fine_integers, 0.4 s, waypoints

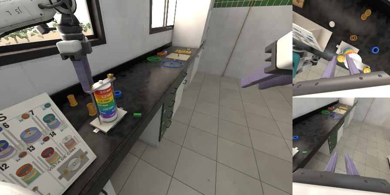R 510 -103 1227, 73 16 -67, 21 -98 0, 30. L 421 424 1145, 0 0 -100, 85 53 0, 39. Base. Head 25 34. Camera 150 38 1364, 75 35 -57, 43 -90 0
51000,-10312,122722,-27769,-2942,-12366,2998,42146,42404,114482,15258,27427,-30,3859,0,0,0,4410,6008

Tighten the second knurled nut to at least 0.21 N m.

50994,-10328,122720,-27768,-2940,-12366,2998,42169,42376,114510,7659,30457,38,2260,-10,0,2,4388,6004
